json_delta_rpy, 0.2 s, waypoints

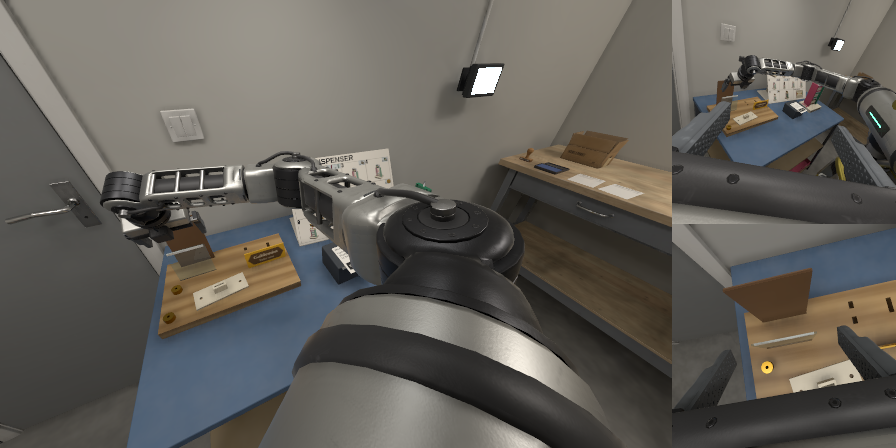R 623 -313 195, 42 -34 -84, -62 -78 1, 110. L 375 247 496, 7 -98 -16, -99 -8 7, 110. Base. Head -66 37. Camera 76 -79 558, 33 -73 -60, -91 -41 0

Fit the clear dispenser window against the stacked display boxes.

{"right": {"position": {"x": 6.8, "y": 1.4, "z": -3.5}, "rotation": {"roll": -0.1, "pitch": -0.6, "yaw": -0.5}}, "left": {"position": {"x": -0.5, "y": -0.4, "z": 0.3}}, "base": {"forward": -0.2, "left": 0.0, "turn_left": 0.0}, "head": {"pan": 0.1, "tilt": 0.0}}
